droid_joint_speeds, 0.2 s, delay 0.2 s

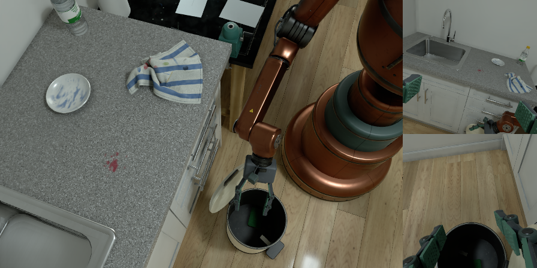R joints -4 16 4 81 -148 39 -26, 531 -323 629, 64 8 -77, 17 -99 4, 80. L joints 68 50 -38 82 -55 61 -51, 624 10 1321, 12 -93 -35, -99 -11 -4, 138. Torso joints 461. Camera 754 -343 1747, -34 -19 -92, -34 94 -6

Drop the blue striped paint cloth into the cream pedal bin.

[-0.19, 0.17, 0.23, 0.71, 0.05, 0.55, 0.27, 0.20, 0.00, 0.00, 0.00, 0.00, 0.00, 0.00, 0.00, 0.00, -0.002]
